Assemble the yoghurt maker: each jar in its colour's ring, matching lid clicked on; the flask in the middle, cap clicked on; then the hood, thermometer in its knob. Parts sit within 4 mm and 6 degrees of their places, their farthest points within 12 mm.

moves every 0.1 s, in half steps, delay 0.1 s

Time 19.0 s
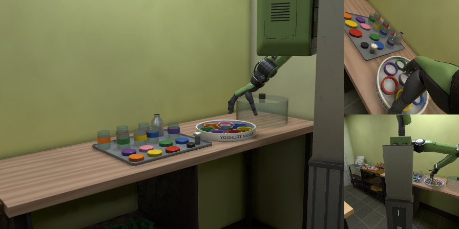C511 R577591696500600500413500549096t515488623i521606624m504606625r487607622e652492691

hold
R500504500
R500518500e500518500
R500534500e500534500
R498546499e506548495
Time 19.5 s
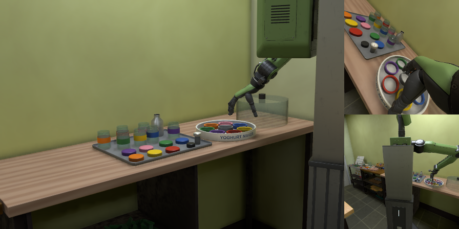C511 R577593696500600500413500549096t515488623i521606624m504606625r487607622e652494691

R498554499e512558489
R497554501e511556491
R496552499e506552495
R496548499e501546498
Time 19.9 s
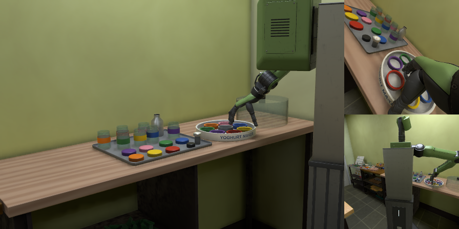C511 R577604696499600500413499549096t515488623i521606624m504606625r487607622e654505690

R496542499e493536507
R496530499e484522513
hold
hold
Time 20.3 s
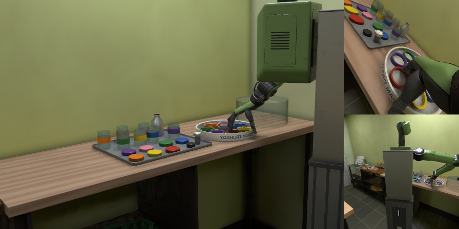C511 R576611696499600502413498549096t515488623i521606624m502605624r487607622e653513690

Rm503502502
hold
Rm503502502
R506506502496500495500m504502502
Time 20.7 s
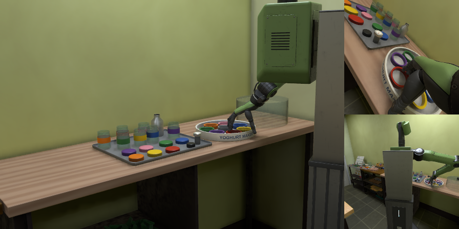C511 R576611696498600502413497549096t515488623i521606624m502606625r487607622e654515689

R506500502498502492500m504502502
R504490501502506487500
R501474498508510484500
R496460495513514487500m499499499
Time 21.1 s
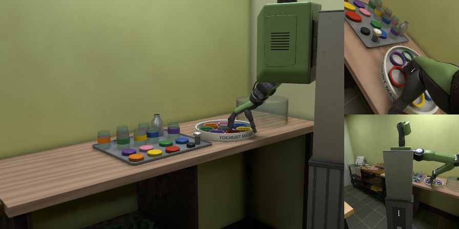C511 R576608696504600506415501553096t515488623i521606624m506608627r487607622e650511693

R490456490515514496500
R490462490513510502500m498499499
R493478495509506501500
Re504506498
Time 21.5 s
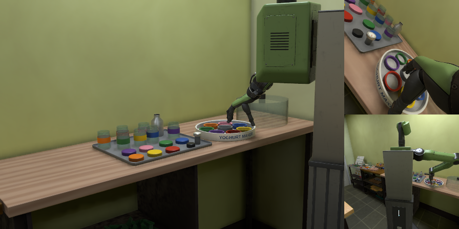C511 R575601695506599514420496560096t515488623i521606624m504607625r487607622e649510693

R499500502e504502498
Re508504496
hold
hold
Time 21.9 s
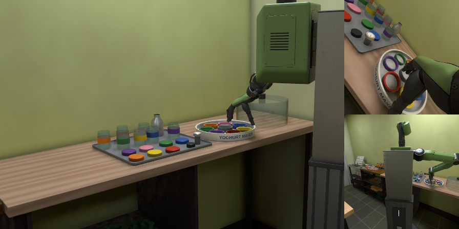C511 R575600695507599515420496560096t515488623i521606624m504606625r487607622e649511693

hold
hold
Ri501500500r500489501
Ri502500500m501500500r500458494
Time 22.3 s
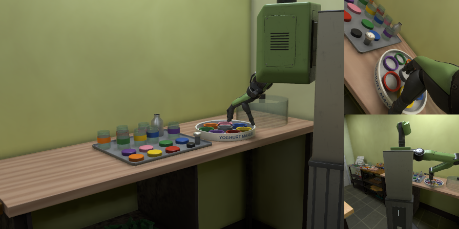C511 R575600695507599515420496560096t515488623i521606624m504606625r487606622e649511693

Ri502500500m502500500r502437467
Rr503449447
Rr502477457
Rr501496479
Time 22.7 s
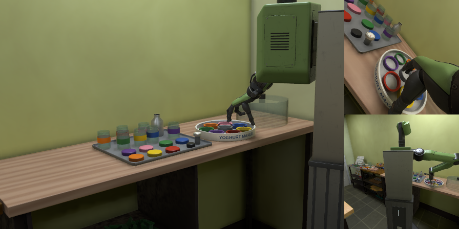C511 R575600695507599515420496560096t515488623i523606624m506606625r490540581e649511693

Rr500499493
Rr500500495
E504492
E512473
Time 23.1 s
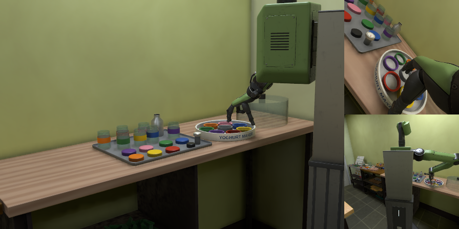C511 R575600695507599515420496560096t515488623i523606624m506606625r490540567e649511693

E518457
E518457
hold
hold
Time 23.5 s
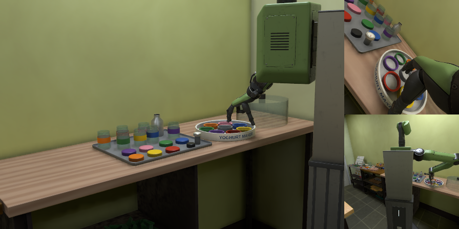C511 R575600695507599515420496560096t515488623i523606624m506606625r490540567e649511693

hold
hold
hold
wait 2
R485486493504502508500t500507501i501489501m500492500
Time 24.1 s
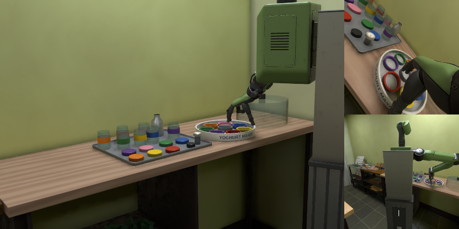C511 R575600695507599515420496560096t515488623i523606624m506606625r490540567e649511693

R470474486507506516500t500512501i501485501m500488500
R456470478509506520500t500512501i500487500m500488500
R443474475509506520500t500513500i500489500m500488500
R430476475508506519500t500512500i500495500m500488500
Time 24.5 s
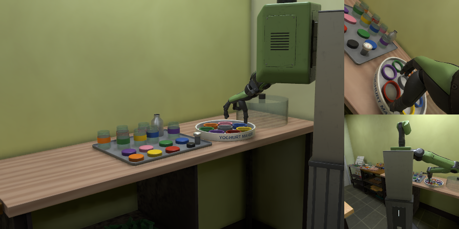C511 R567596692496598520423484562077t515500624i524590625m506594625r490540566e658527683

R420478474506504515500t500506500i500494500m500490500
R415478478502504510500t500505500i500496500m500495500
R406482483499504504500t500505500r500500499
R398486487494500498500t500501500i500499500m500499500
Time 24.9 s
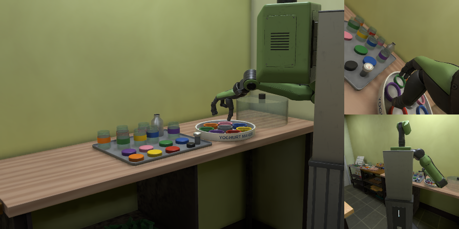C511 R547590687488597523428476565058t515510624i524583625m506583625r490540566e642571653

R391488492491496492500t500504500i500497500m500497500
R389492498489492491500t500499500i500499500m500499500
R388494502488490493500t499500500
R391492505489488494500t500499500i500501500
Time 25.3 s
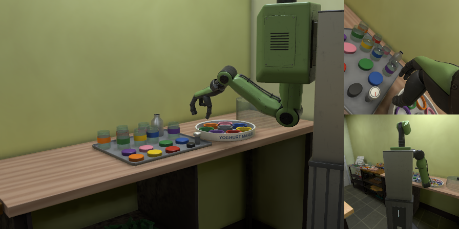C511 R526589685492598515424484563054t515512624i524581625m506582626r490540566e614582644

R391490505491486495500
R391490505493486497500
R389488503494486498500
R391488502496484499500
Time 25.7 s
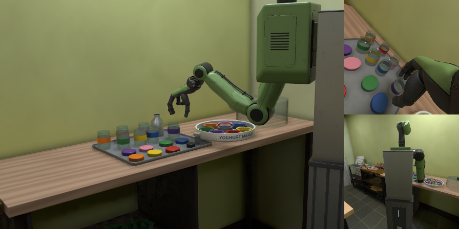C511 R503587686495600508418492556056t515511624i524582625m506582625r490540566e585579643

R392490500496486499500
R393494499496486499500
R392500500496488499500
R391508505494490498500
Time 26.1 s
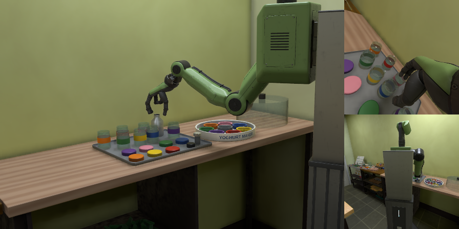C511 R479585686496600503412495546056t515511624i524582625m506582625r490540566e565570644

R398514508495492496500
R409516511497494497500
R426516509498494499500
R444514509500496500500
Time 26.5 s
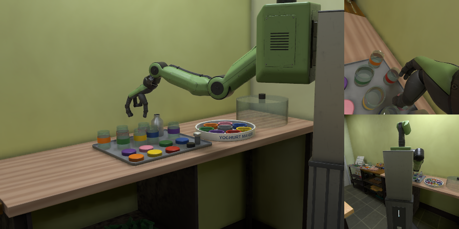C511 R458588687500600500409500541056t515511624i524582625m506582625r490540566e548555648

R468510505500498500500
hold
R499502502
hold
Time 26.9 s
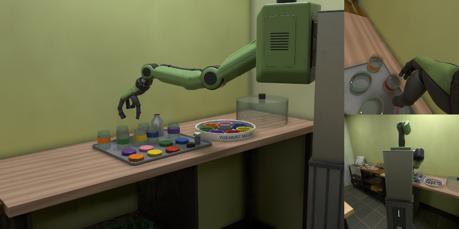C511 R452589688500600500408500539056t515511624i524582625m506582625r490540566e541545650

hold
hold
B500500503
B500500509
B500500517
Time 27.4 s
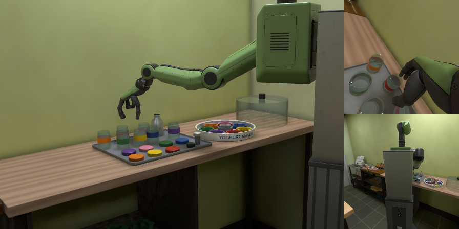C511 R451589686500600500408500538056t515511624i524582625m506582625r490540566e541545649

B500500526
R498500499 B500500534
B500500542
R499500499 B500500548
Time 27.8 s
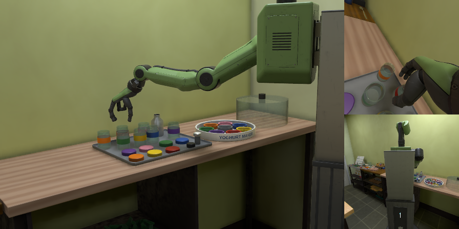C511 R443589674500600500405500531056t515511624i524582625m506582625r490540566e536545645

R500500497 B500500554
B500500560
R499500498 B500500566
R499500498 B500500571
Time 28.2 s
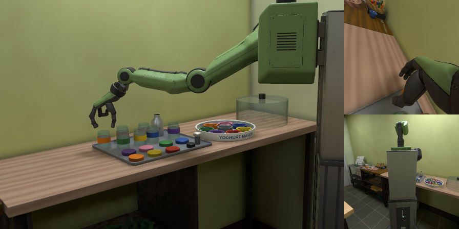C511 R428589646500600500401500514056t515511624i524582625m506582625r490540566e526545634

B500500575
B500500579
B500500581
R499498498 B500500583
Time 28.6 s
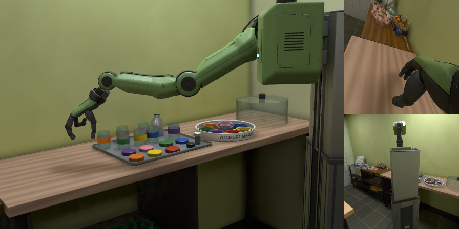C511 R416589604500600500400500491056t515511624i524582625m506582625r490540566e514545615

B500500583
B500500583
R502500500 B500500582
B500500582
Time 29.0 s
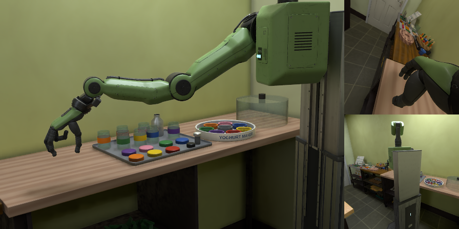C511 R414589557500600500406500467056t515511624i524582625m506582625r490540566e506545592

B500500580
B500500576
B500500571
B500500567
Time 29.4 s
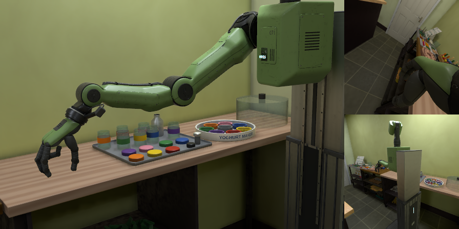C511 R424589513500600500416500446056t515511624i524582625m506582625r490540566e505545569

B500500561
B500500555
R500500502 B500500549
B500500543
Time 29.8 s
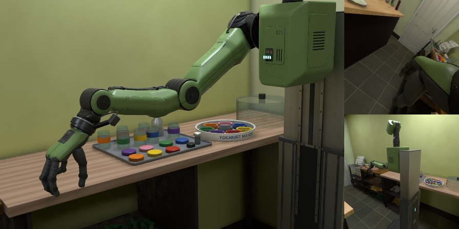C511 R437589482500600500427500432056t515511624i524582625m506582625r490540566e508545551

B500500535
B500500527
B500500519
R499500502 B500500510
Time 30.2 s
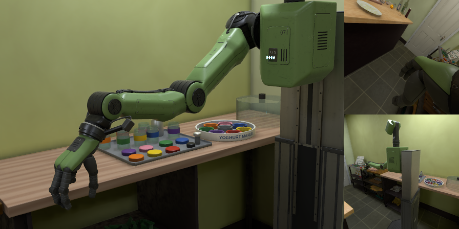C511 R447589467500600500434500425056t515511624i524582625m506582625r490540566e511545541

B502500503
B509500500
R500500500 B520500500
B532500500
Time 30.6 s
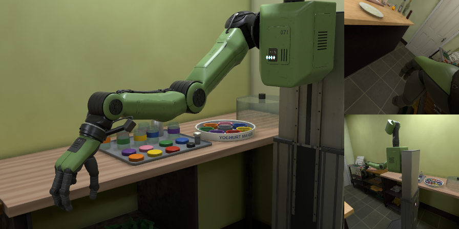C511 R447589464500600500435500424056t515511624i524582625m506582625r490540566e510545538

B542500499
B551500499
B558500500
B563500500
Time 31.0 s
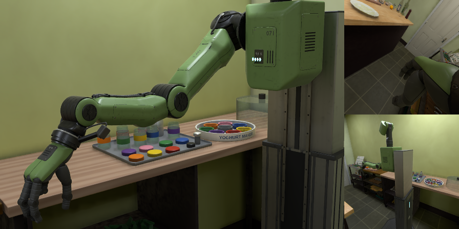C511 R433589451500600500435500424056t515511624i524582625m506582625r490540566e498545527

B565500500
B565500500
B563500500
B559500499
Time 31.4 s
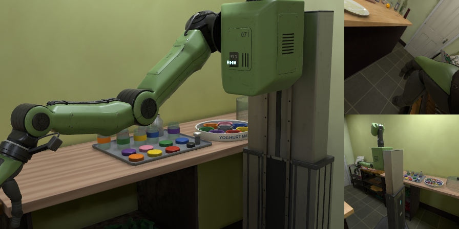C511 R412590431500600500435500424056t515511624i524582625m506582625r490540566e478545508

B553500499
B544500500
B534500500
B523500500
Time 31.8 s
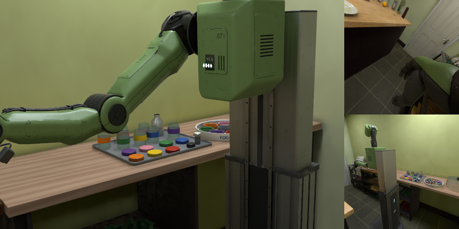C511 R396590416500600500435500424056t515511624i524582625m506582625r490540566e461545492

B511500500
B502500498
B499500493
B500500485
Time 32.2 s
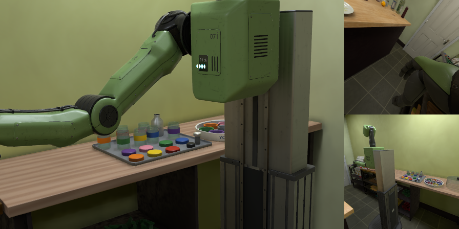C511 R393589415500600500434500425056t515511624i524582625m506582625r490540566e456545488

B500500477
R496502501 B500500470
B500500464
B500500457
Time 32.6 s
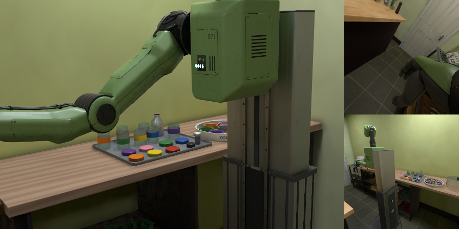C511 R385590426500600500429500430056t515511624i524582625m506582625r490540566e454545493

B500500451
R500500500 B500500445
B500500441
R500500502 B500500435
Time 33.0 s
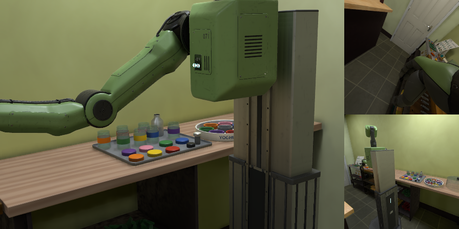C511 R372589452500600500419500441056t515511624i524582625m506582625r490540566e451545507

B500500431
B500500427
R500500502 B500500424
B500500421
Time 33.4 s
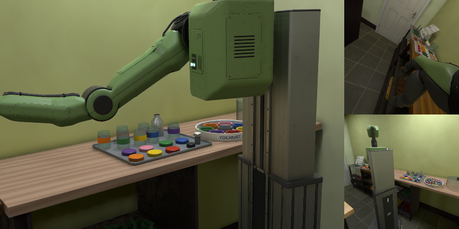C511 R362589490500600500409500460056t515511624i524582625m506582625r490540566e450546527

R500500500500500500500 B500500418
B500500416
R500498502 B500500415
B500500415
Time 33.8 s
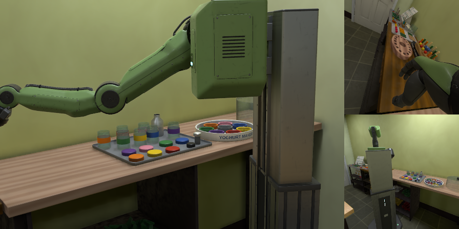C511 R359589537500600500401500483056t515511624i524582625m506582625r490540566e454546550

B500500416
B500500416
B500500417
R500500500 B500500419
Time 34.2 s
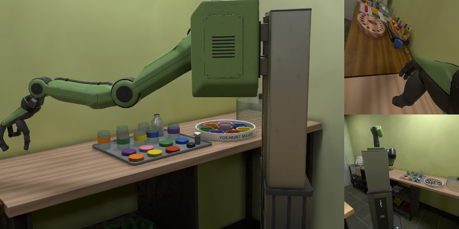C511 R369589584500600500400500509056t515511624i524582625m506582625r490540566e464546573

B500500422
B500500425
B500500430
B500500434
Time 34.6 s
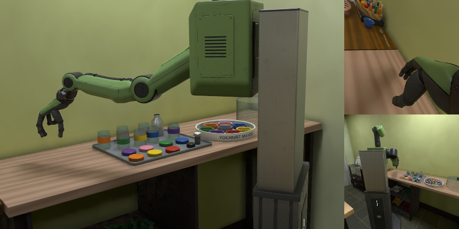C511 R391589627500600500406500534056t515511624i524582625m506582625r490540566e482546595

R499500499 B500500438
B500500443
B500500449
B500500455
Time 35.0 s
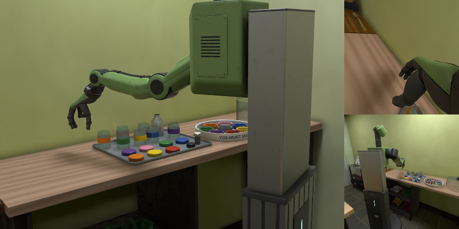C511 R411589653500600500413500550056t515511624i524582625m506582625r490540566e496545605

B500500462
R498500499 B500500468
B500500475
B500500482
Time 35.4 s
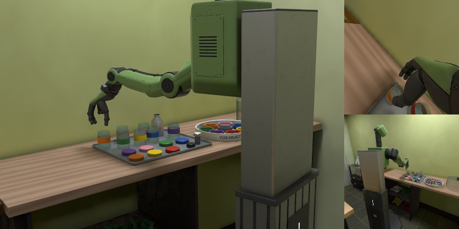C511 R424589665500600500418500557056t515511624i524582625m506582625r490540566e503545609

R499500497 B500500489
hold
hold
hold
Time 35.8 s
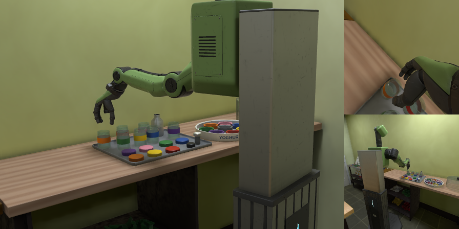C511 R428589668500600500420500560056t515511624i524582625m506582625r490540566e506545610

hold
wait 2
R500498500e500506500
Re499514502
Re497522501
